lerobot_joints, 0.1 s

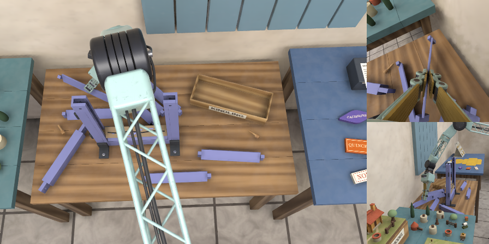R joints -3 70 79 60 37 86, 981 218 78, 13 53 -84, 74 -61 -27, 5. Torso joints 209. Camera 215 -14 1428, 36 -8 -93, -22 -98 0
{"j1.pos": -2.5, "j2.pos": 69.7, "j3.pos": 79.1, "j4.pos": 59.6, "j5.pos": 37.1, "j6.pos": 85.5, "grip.pos": 3, "t1.pos": 209.1}

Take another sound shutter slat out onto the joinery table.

{"j1.pos": -2.6, "j2.pos": 71.3, "j3.pos": 79.3, "j4.pos": 64.0, "j5.pos": 35.4, "j6.pos": 81.4, "grip.pos": 0, "t1.pos": 209.2}
